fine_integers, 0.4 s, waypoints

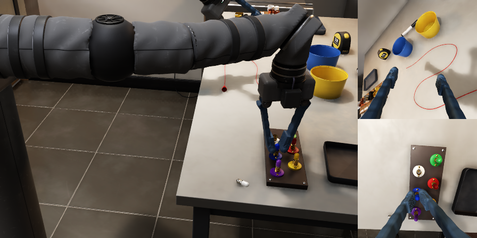R 678 32 44, 2 1 -100, 95 30 2, 8. L 584 456 135, 69 27 -67, -38 -65 -65, 90. Camera 624 -707 547, -18 83 -53, 98 22 1
67798,3210,4360,18554,25237,207,846,58362,45605,13462,-23098,8590,-8186,8964

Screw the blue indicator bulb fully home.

67821,3168,4359,21126,23197,281,1952,58380,45591,13461,-23098,8593,-8187,8964
